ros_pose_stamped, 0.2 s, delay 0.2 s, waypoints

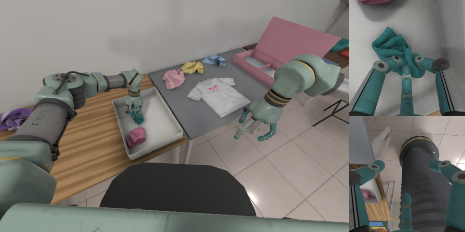R 377 -259 1000, -10 14 -98, -99 -6 10, 89, tips 0 -53 147, 46 26 146, -46 26 147. L 581 262 819, -13 18 -98, -56 80 22, 3, tips 0 16 147, 5 -3 146, -5 -3 146. Base. Head 3 52. Camera 102 2 1426, 62 3 -79, 5 -100 0
right_pose: {position: {x: 0.3768, y: -0.2594, z: 0.9996}, orientation: {x: -0.721, y: 0.687, z: 0.088, w: 0.016}}
right_gripper: {position: 0.0895}
right_thumb: {thumb_x: 0.0000, thumb_y: -0.0528, thumb_z: 0.1468}
right_index: {index_x: 0.0456, index_y: 0.0264, index_z: 0.1464}
right_middle: {middle_x: -0.0457, middle_y: 0.0263, middle_z: 0.1468}
left_pose: {position: {x: 0.5805, y: 0.2621, z: 0.8194}, orientation: {x: 0.298, y: -0.948, z: -0.106, w: 0.033}}
left_gripper: {position: 0.0028}
left_thumb: {thumb_x: 0.0000, thumb_y: 0.0163, thumb_z: 0.1475}
left_index: {index_x: 0.0055, index_y: -0.0026, index_z: 0.1455}
left_middle: {middle_x: -0.0049, middle_y: -0.0031, middle_z: 0.1457}
base: {forward: 0.0000, left: 0.0000, turn_left: 0.000}
head: {pan: 0.049, tilt: 0.900}

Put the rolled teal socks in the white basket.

right_pose: {position: {x: 0.3769, y: -0.2590, z: 0.9996}, orientation: {x: -0.721, y: 0.687, z: 0.088, w: 0.015}}
right_gripper: {position: 0.0900}
right_thumb: {thumb_x: 0.0000, thumb_y: -0.0531, thumb_z: 0.1468}
right_index: {index_x: 0.0456, index_y: 0.0269, index_z: 0.1462}
right_middle: {middle_x: -0.0458, middle_y: 0.0269, middle_z: 0.1467}
left_pose: {position: {x: 0.5743, y: 0.2868, z: 0.8194}, orientation: {x: 0.289, y: -0.947, z: -0.133, w: 0.041}}
left_gripper: {position: 0.0000}
left_thumb: {thumb_x: 0.0000, thumb_y: 0.0027, thumb_z: 0.1408}
left_index: {index_x: -0.0085, index_y: 0.0051, index_z: 0.1363}
left_middle: {middle_x: 0.0089, middle_y: 0.0051, middle_z: 0.1365}
base: {forward: -0.0005, left: 0.0004, turn_left: 0.000}
